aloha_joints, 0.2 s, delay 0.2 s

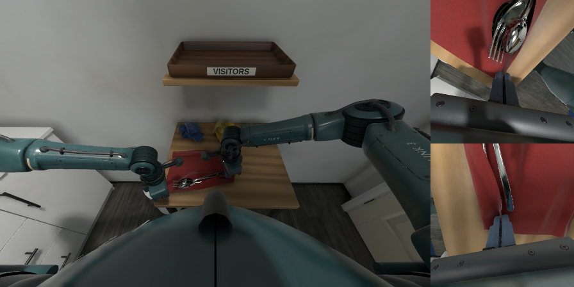R joints 82 21 -110 98 -101 68 -28, 408 -49 18, 0 0 -100, 95 33 1, 2. L joints 79 50 -112 123 67 -69 12, 328 185 17, -1 -1 -100, -92 -40 1, 2. Torso joints 370. Base. Head 0 48. Camera 108 0 536, 67 0 -74, 0 -100 0
[1.385, 0.879, -1.958, 2.155, 1.165, -1.199, 0.210, 0.02, 1.434, 0.363, -1.920, 1.712, -1.769, 1.195, -0.493, 0.02, 0.370, 0.000, 0.000, 0.000, 0.001, 0.838]

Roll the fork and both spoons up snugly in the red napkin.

[1.428, 0.884, -1.939, 2.166, 1.220, -1.225, 0.117, 0.04, 1.448, 0.364, -1.907, 1.730, -1.760, 1.214, -0.434, 0.04, 0.370, 0.000, 0.000, 0.000, 0.003, 0.836]
